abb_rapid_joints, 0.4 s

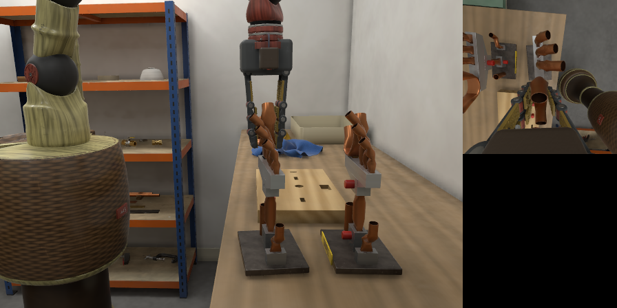R joints 19 17 25 81 0 56 57, 621 -203 217, 1 -1 -100, -97 -25 0, 31. Torso joints 260. Camera 691 -920 345, -18 96 -22, 98 18 -2
MoveAbsJ [18.9,17.2,25.4,80.7,-0.4,55.9,56.8], vmax, fine, tool0;
g_MoveTo 30.8;
Set_torso [259.7];

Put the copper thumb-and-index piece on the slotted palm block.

MoveAbsJ [18.9,17.6,25.8,80.8,-0.4,55.0,56.9], vmax, fine, tool0;
g_MoveTo 0.7;
